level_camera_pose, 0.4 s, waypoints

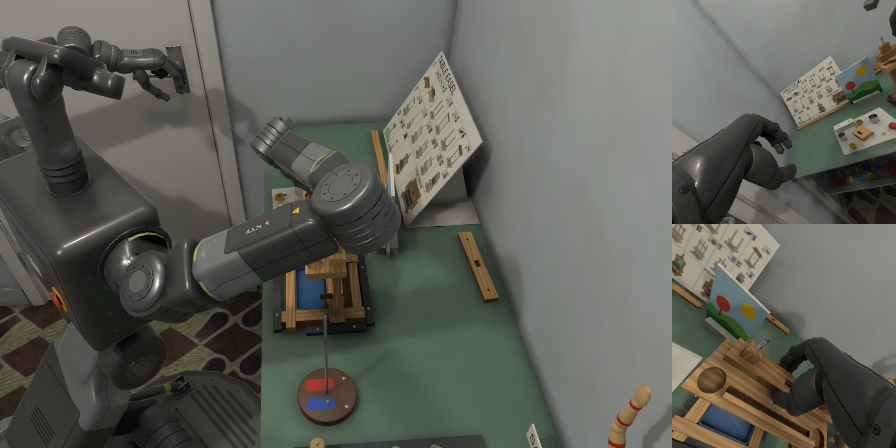R -7 794 818, 0 100 -4, 100 1 7, 26, tips 15 26 124, 23 67 125, 6 67 125, -10 43 56, -22 42 51. L -388 709 1156, 40 91 13, -86 43 -29, 22, tips 15 -28 124, 24 -66 125, 6 -65 125, -10 -40 66, -21 -39 60. Base. Camera 1021, 0 71 71, 100 0 0
R498698455500600496600501507026t500500500i500500500m500500500r500500500l500500500 L403677539540591513414543471022t500500500i500500500m500500500r500500500l500500500 B500500500

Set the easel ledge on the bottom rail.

R498709455499600497600502506012t503527491i498486496m500488495r500499500 L403677539540590514414543472023
